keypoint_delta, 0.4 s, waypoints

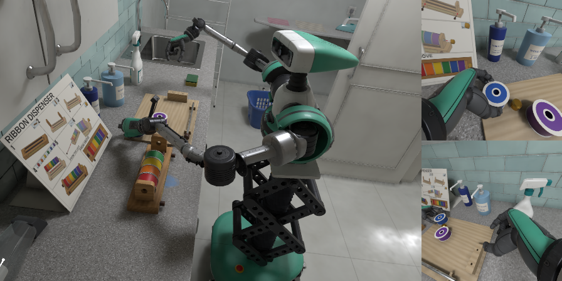R -106 611 1479, -3 77 -64, -100 0 4, 22, tips 15 21 125, 15 73 125, 6 43 74, -10 40 66, -21 39 60. L -218 771 1084, 3 73 68, 100 1 -5, 62, tips 15 -8 124, 24 -86 125, 6 -85 125, -10 -41 61, -21 -40 55. Base. Camera 1725, 8 59 80, 99 -13 0

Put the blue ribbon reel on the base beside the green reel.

R500500500505500500496500500t500499500i500500500m500500500r500500500l500500500 L500484500485500500515501499t501478498i499512500m500509499r499500496l500499497 B500500500
